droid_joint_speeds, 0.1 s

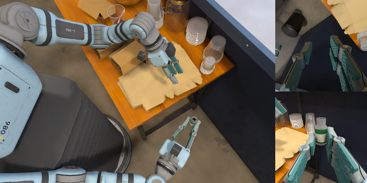R joints 41 -14 36 -103 57 -99, 550 127 184, 34 93 -14, 94 -35 0, 19. L joints 21 32 114 41 -99 21, 464 289 208, 50 -17 -85, -2 98 -21, 36. Torso joints 368. Camera 476 -54 860, -18 35 -92, 96 24 -10

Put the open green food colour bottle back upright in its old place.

[0.01, 0.00, -0.01, 0.01, 0.00, -0.01, 1.00, 0.35, -0.66, 0.00, -0.39, -0.20, -0.60, 0.70, 0.000]
